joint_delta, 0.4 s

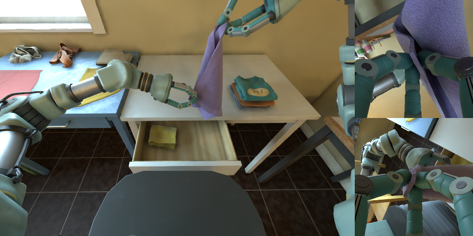R joints 85 38 -33 93 145 -108 -162, 509 -118 1180, 16 83 -53, -10 -52 -85, 2, tips 0 -12 144, 6 5 143, -6 5 143. L joints 75 36 -74 106 131 -45 -115, 475 -57 976, -3 -94 -34, 100 -1 -8, 2, tips 0 13 146, 7 -5 144, -4 -4 143. Torso joints 263. Base. Head 0 49. Camera 104 0 1295, 66 0 -75, 0 -100 0

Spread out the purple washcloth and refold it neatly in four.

R469507531581416522592498t500509496i492494495m508494494 L578530450546412508588498t500488494i489507493m509507494 T501 B500500500 E499500
